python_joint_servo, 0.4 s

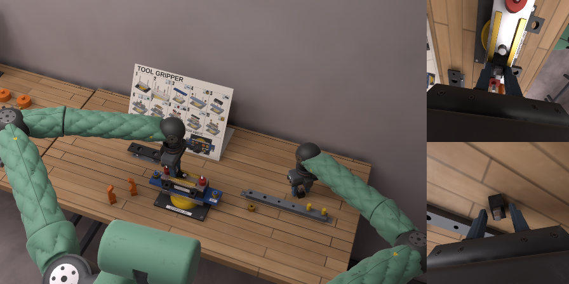R joints 92 43 -101 96 -91 79 13, 827 -213 25, 1 0 -100, 65 -76 1, 44. L joints 111 53 -110 122 -82 81 -24, 654 217 152, 0 0 -100, -100 0 0, 25. Torso joints 597. Base. Camera -379 -325 1566, 63 24 -74, 36 -93 0
right.servo_j([1.597, 0.748, -1.766, 1.678, -1.584, 1.383, 0.228])
right.gripper.move(0.044)
left.servo_j([1.936, 0.921, -1.924, 2.122, -1.426, 1.405, -0.424])
left.gripper.move(0.025)
torso.move(0.597)
base.move(0.000, 0.000, 0.000)

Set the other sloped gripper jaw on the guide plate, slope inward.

right.servo_j([1.597, 0.748, -1.766, 1.677, -1.583, 1.385, 0.228])
right.gripper.move(0.000)
left.servo_j([1.935, 0.922, -1.924, 2.122, -1.425, 1.404, -0.424])
left.gripper.move(0.000)
